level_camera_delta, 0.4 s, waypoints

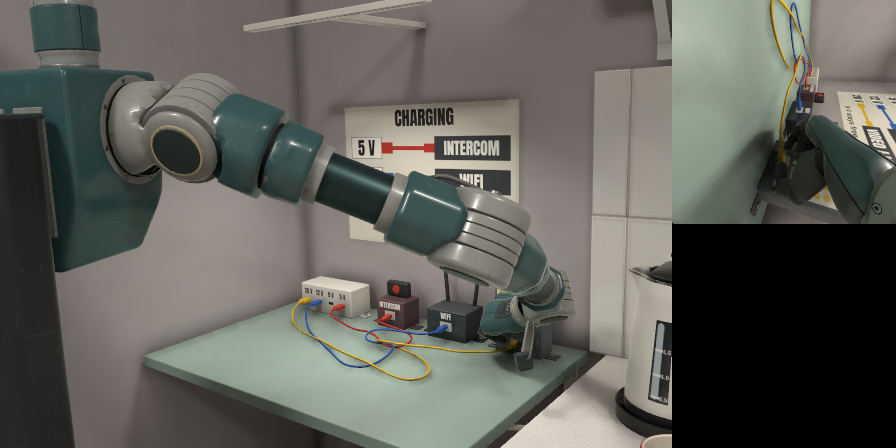R 303 429 1148, 43 66 61, -80 -3 59, 10, tips 18 29 106, 18 65 108, 6 43 74, -10 40 66, -21 39 59. Base. Camera 455, -1 17 99, 100 5 0

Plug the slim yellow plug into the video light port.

R481488475495508505501t499500500i501499501m500500500r500500500l500500500 B500500500
